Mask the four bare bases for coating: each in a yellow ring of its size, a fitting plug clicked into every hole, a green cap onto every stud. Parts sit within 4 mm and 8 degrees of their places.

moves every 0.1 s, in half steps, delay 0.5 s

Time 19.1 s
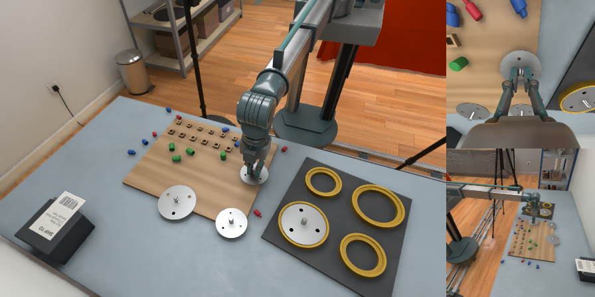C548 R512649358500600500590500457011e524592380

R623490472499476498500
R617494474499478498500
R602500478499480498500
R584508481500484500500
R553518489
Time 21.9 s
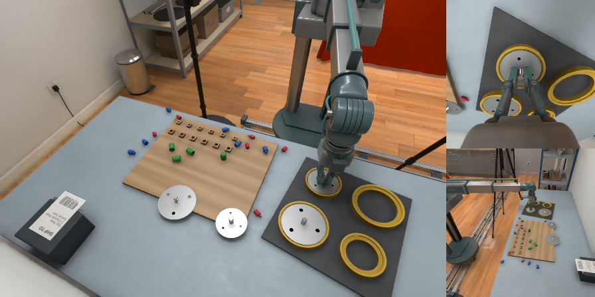C548 R559649347500600500599500486013e566592371

R500486500
R500470500
R495448497
R483438492
R448446480494500500500
R411468466490498501500
R384488455486498502500
R375498451486498502500
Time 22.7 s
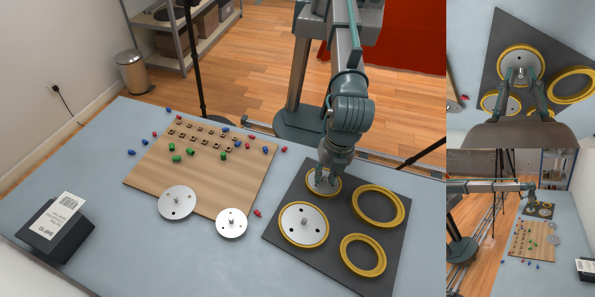C548 R559647347500600500599500486024e566590372

R373502452486498502500
R373506452486498502500
R373508452484496503500
R375508451484496503500
R376508453484498503500
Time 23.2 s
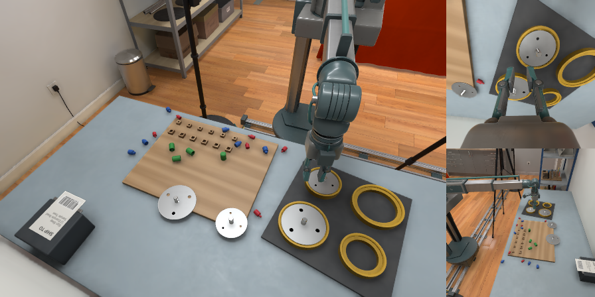C548 R546637342500600495599500486024e554582369

R383512455486498502500
R397516462488498501500
R416520469490498503500
R444522479
R469522486496500501500
